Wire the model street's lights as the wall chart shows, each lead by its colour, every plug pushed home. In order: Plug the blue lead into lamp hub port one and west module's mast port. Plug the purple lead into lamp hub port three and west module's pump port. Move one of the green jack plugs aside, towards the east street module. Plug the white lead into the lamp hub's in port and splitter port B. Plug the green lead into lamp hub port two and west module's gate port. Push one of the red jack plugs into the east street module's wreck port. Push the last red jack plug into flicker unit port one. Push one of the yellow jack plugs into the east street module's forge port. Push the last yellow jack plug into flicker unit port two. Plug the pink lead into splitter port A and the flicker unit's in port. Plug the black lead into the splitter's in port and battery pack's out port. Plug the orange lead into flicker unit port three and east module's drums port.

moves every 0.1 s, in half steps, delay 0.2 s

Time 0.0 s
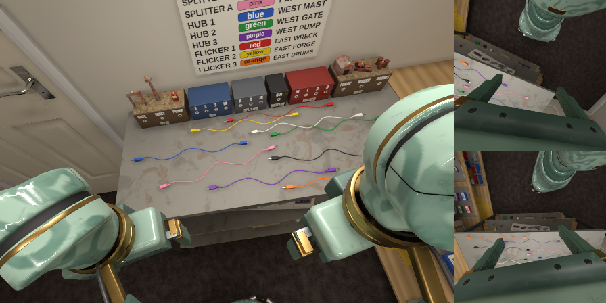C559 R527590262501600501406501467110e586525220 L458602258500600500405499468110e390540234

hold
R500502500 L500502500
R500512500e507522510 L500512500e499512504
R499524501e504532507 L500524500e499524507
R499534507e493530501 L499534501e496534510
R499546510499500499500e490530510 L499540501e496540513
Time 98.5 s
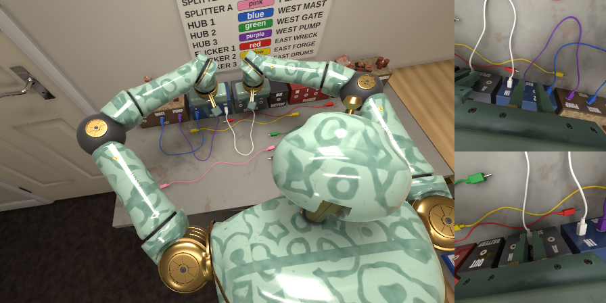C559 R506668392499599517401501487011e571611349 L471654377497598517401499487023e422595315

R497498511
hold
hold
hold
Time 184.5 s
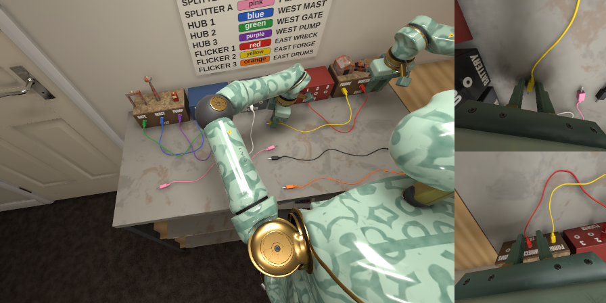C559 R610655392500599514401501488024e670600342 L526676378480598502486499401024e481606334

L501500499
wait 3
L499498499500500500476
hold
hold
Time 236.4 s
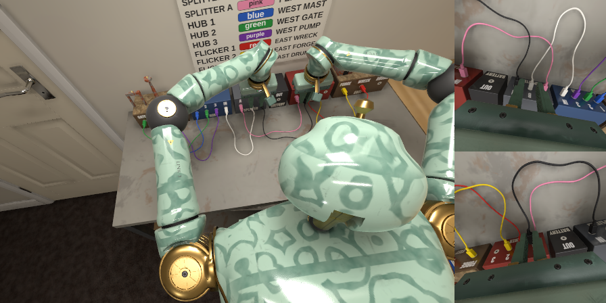C559 R553660390499598517401501488011e615601341 L507654382497598517401499488024e452597326

L470500487
L480500491
L489498494
hold
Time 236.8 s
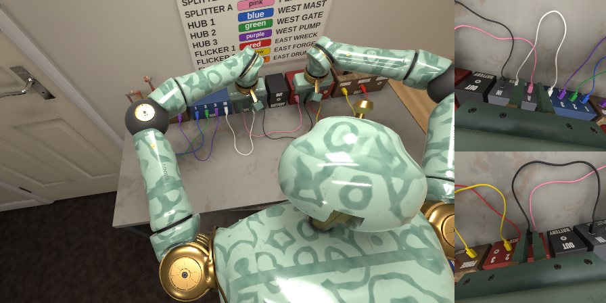C559 R553660390499598517401501488011e615601341 L500654379497598517401499488024e445596324

hold
R499498499
R489498497
R475498494
R460500494
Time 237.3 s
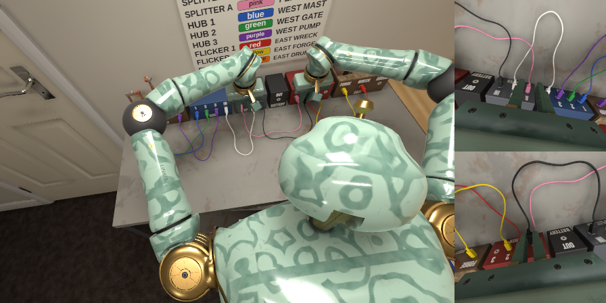C559 R553660390499598517401501488011e615601341 L499654379497599517401499488024e444596324

R449502494
R443506494
R443512494501498501500
R453522495
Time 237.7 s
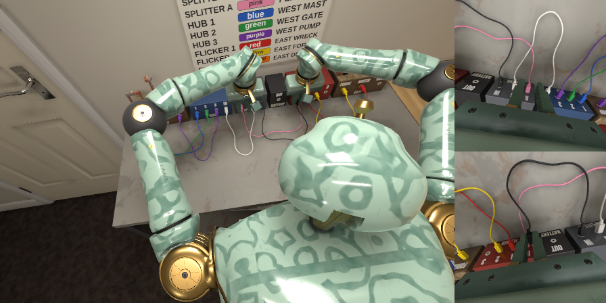C559 R545661389499599517401502488011e609601343 L499654379497599517401499488024e444596324

R466528497
R480524500
R492518500
hold
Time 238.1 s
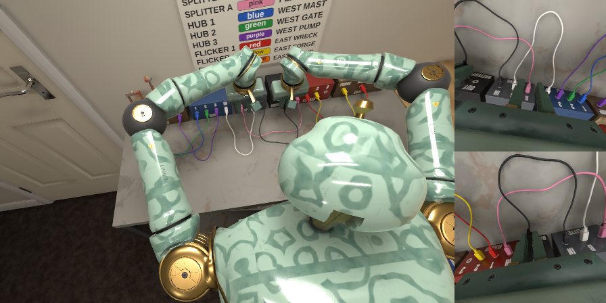C559 R534666388499598518401501487011e600605346 L499654379497599517401499488024e444596324

R500502500
hold
hold
hold
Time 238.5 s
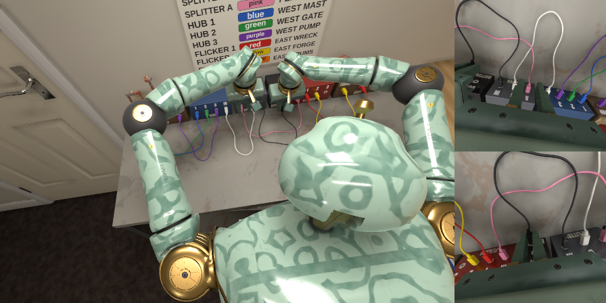C559 R534668389499598518401501487011e599605346 L499654379497599517401499488024e444596324

R501496501
R501496507
R500496508
R500498508
R499498507
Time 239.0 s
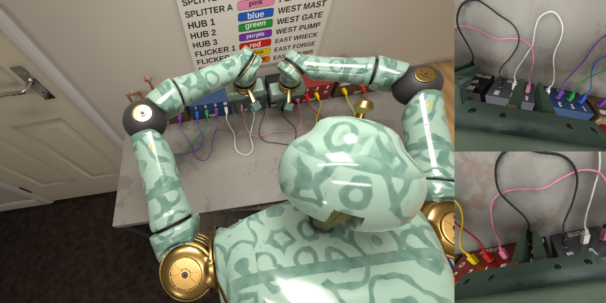C559 R534667390499598518401501487011e599605346 L499654379497599517401499488024e444596324

R499498507
R500498506
R500498503
R500498503
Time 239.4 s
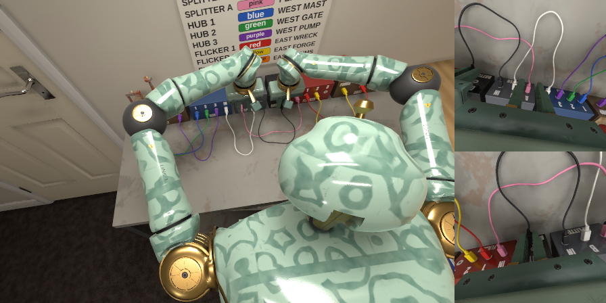C559 R534667391499598518401501487011e598606346 L499654379497599517401499488024e444596324

R499498504
hold
R500500503
R500498506
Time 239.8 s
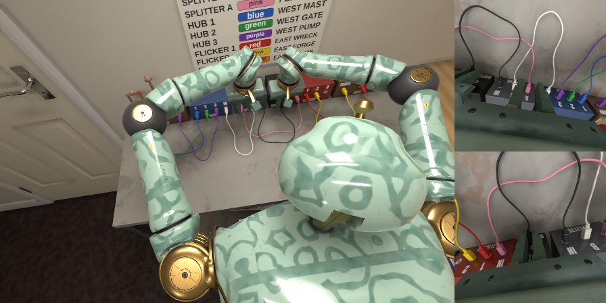C559 R533667393499598518401501487011e597606346 L499654379497599517401499488024e444596324

R500498506
R499498507
R500498508
R500498508
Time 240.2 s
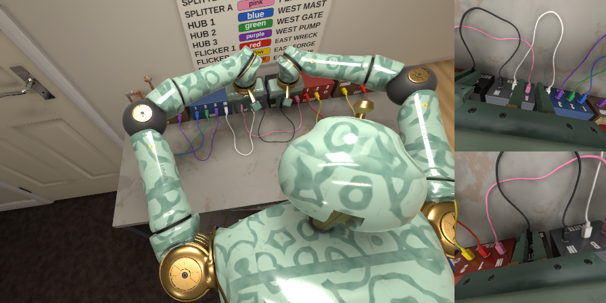C559 R533667393499599517401501487011e597606346 L499654379497599517401499488024e444596324

R500498506
R500498506
hold
hold
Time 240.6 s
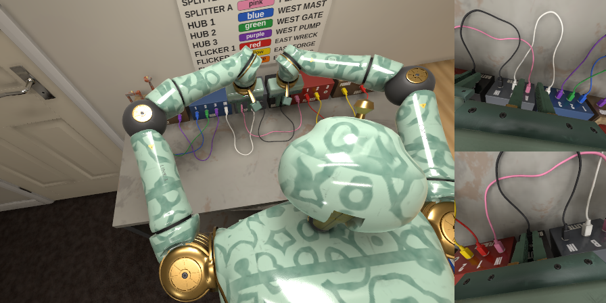C559 R533667395499599517401501487011e596606347 L499654379497599517401499488024e444596324

hold
R500498506
R500498508
R500498508
R500498508
hold
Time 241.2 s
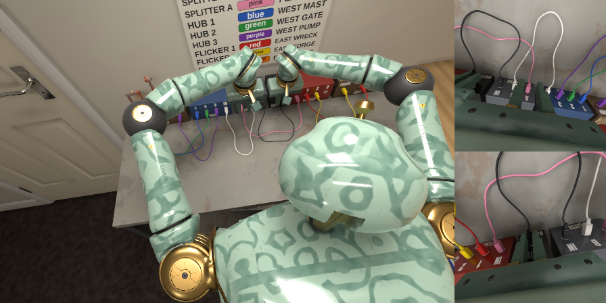C559 R533667395499599517401501487011e595606347 L499654378497599517401499488024e444596324

R500498508
R500498508
R500498508
R500498508
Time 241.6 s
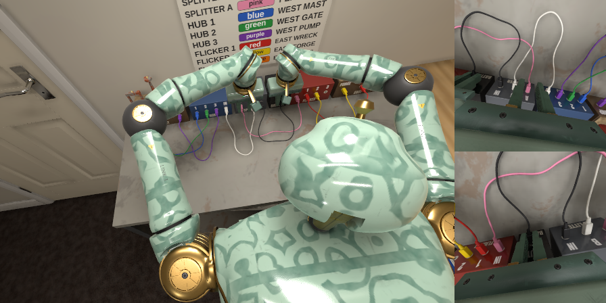C559 R533667395499599517401501487011e595606347 L499654379497599517401499488024e444596324

hold
R499498507
R500498508
hold
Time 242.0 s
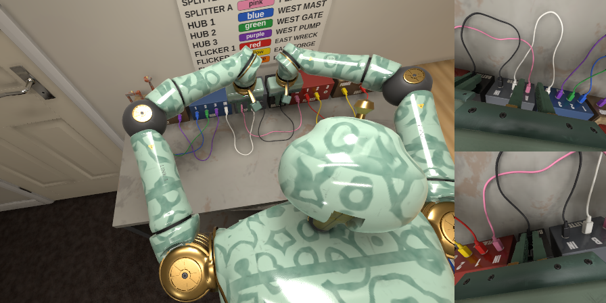C559 R533667396499599517401501487011e594606347 L499654378497599517401499488024e444596324

R499498510
hold
R500498511
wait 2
R500498508
hold
R500498506
R500498503
R501498501
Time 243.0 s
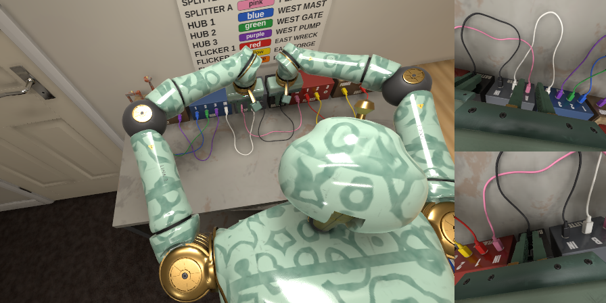C559 R533667396499599516401501487011e594606347 L499654378497599517401499488024e444596324

R500498500
hold
hold
hold
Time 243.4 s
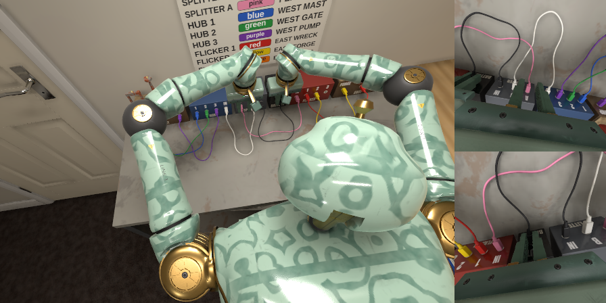C559 R533667396499598517401501487011e595606347 L499654379497599517401499488024e444596324

R501498499
R500498497
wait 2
R501498496
hold
R500498497
hold
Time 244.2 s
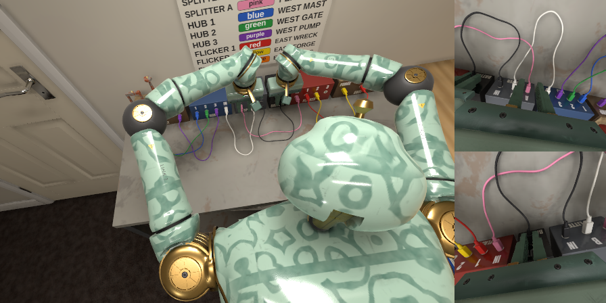C559 R533667396499598518401501487011e595606347 L499654379497599517401499488024e444596324

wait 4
R501498499500500500514
R501498499500500500513
hold
hold
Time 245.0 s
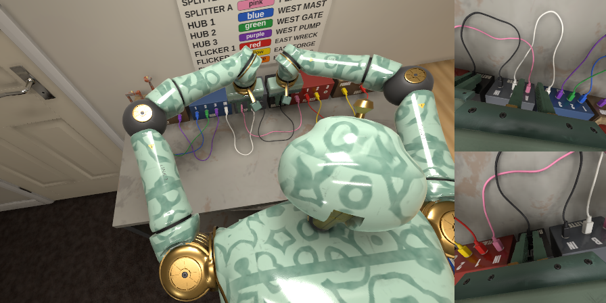C559 R533667396499598518401501487024e595606347 L499654379497599517401499488024e444596324

R500496497
R500490494
R500480494
R501472490
R503468483
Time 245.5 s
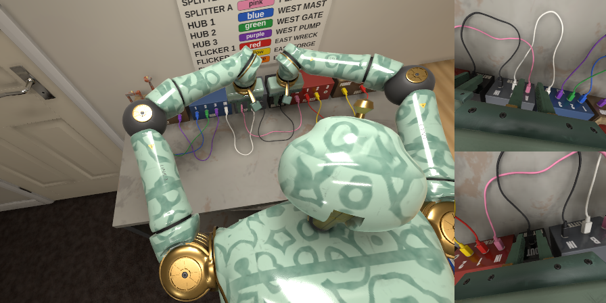C559 R533666395499598518401501487024e595606347 L499654379497599517401499488024e444596324

R503466475
R502466470
R504472470
R504480473
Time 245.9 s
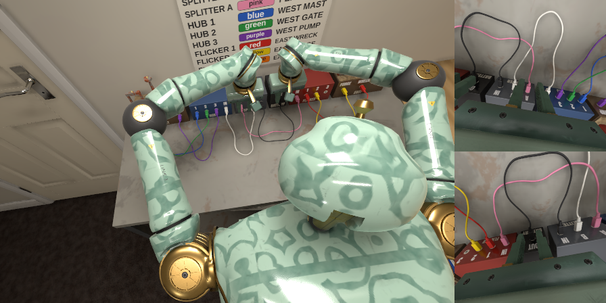C559 R534659391499598518401501487024e597602345 L499654379497599517401499488024e444596324

R503486480
R502492484
R501496490
hold
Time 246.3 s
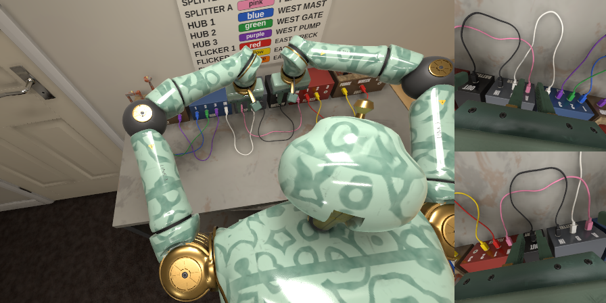C559 R534655386499598518401501487024e601598344 L499654379497599517401499488024e444596324

hold
hold
R510498487 L506498486
R524496473 L512496472
R541494459 L517496458
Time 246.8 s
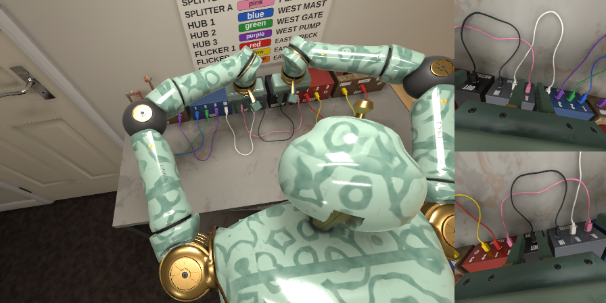C559 R535655386499598518401501487024e602598343 L499654378497599517401499488024e444595324

R553496451 L520496449
R560498447 L524496445
R566496444 L527498442
R571496444497506500500 L527498442500494500500
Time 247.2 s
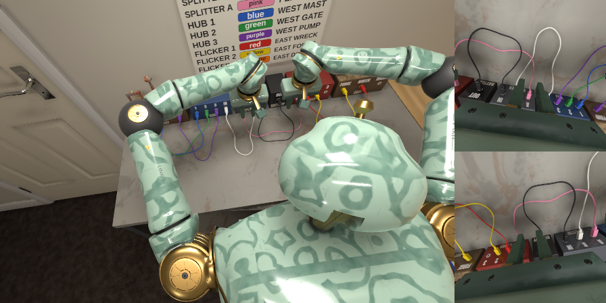C559 R543655378498598518401501487024e611597340 L503654371497598517401499488024e443594323

R574498444497512500500 L527498445500488500500
R574500447499516499500 L529500446499484499500
R575502448499522499500 L529500446497480500500
R575502448497526500500 L527500448499476501500
